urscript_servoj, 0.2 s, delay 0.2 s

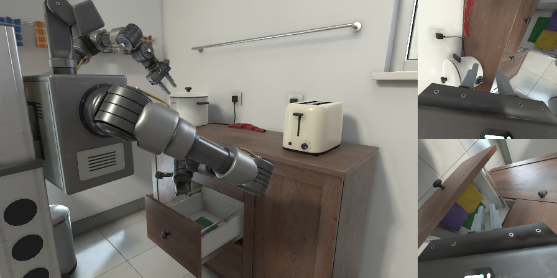R joints 56 29 -89 118 -33 -45 -7, 445 5 622, 38 60 -71, 37 60 71, 12. L joints 136 29 -103 113 -75 0 79, 579 178 1049, 67 -6 -74, -74 7 -67, 40. Torso joints 527. Base. Camera -224 -755 1080, 74 64 -23, 65 -76 -1
servoj([0.9777, 0.5049, -1.5520, 2.0644, -0.5752, -0.7785, -0.1219]) # right
rq_move(228) # right
servoj([2.3745, 0.5074, -1.7899, 1.9658, -1.3164, -0.0086, 1.3762]) # left
rq_move(163) # left
set_torso([0.527])
set_base([0.000, 0.000, 0.0000])

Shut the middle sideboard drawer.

servoj([0.6862, 0.4956, -1.5603, 2.1708, 0.0277, -1.0819, -0.6363]) # right
rq_move(235) # right
set_base([0.000, 0.000, 0.0003])
